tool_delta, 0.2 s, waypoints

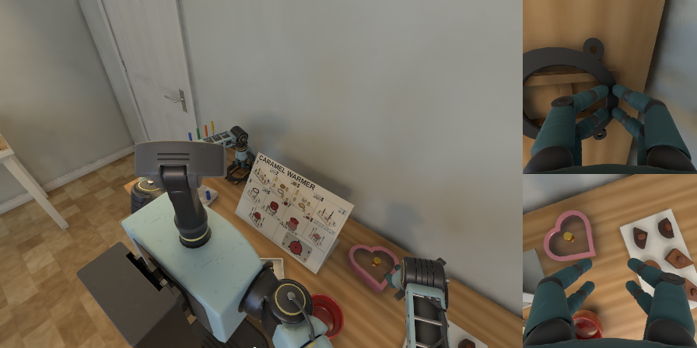R 425 674 269, 37 90 21, 50 0 -87, 46, tips 19 -31 131, 19 31 131, -19 32 131, -19 -31 131. L -51 844 981, 14 97 20, 59 -24 77, 4, tips 19 11 129, 19 -10 128, -19 -9 128, -19 11 130. Base. Camera 874, 2 68 73, 100 -4 0

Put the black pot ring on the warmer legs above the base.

R500500500500500500499t500500500i500500500m500500500r500500500 L508501469500500500496t499477487i500529481m500531479r500468478 B499501500
